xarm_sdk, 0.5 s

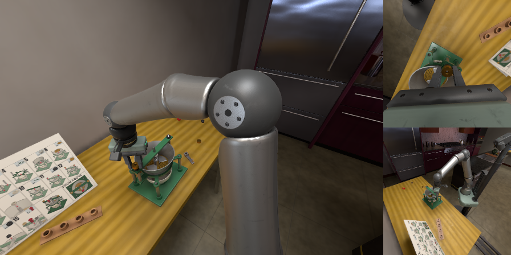R 445 225 217, 0 0 -100, 18 98 0, 27. Base. Camera 15 128 703, 75 -21 -62, -26 -96 0
arm.set_servo_cartesian([444.8, 224.8, 217.1, -179.9, 0.2, 169.8])
arm.set_gripper_position(206)
base.move(0.0, 0.0, 0.0)

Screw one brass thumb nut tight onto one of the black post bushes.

arm.set_servo_cartesian([444.8, 225.2, 216.0, -179.9, 0.1, 107.3])
arm.set_gripper_position(2)
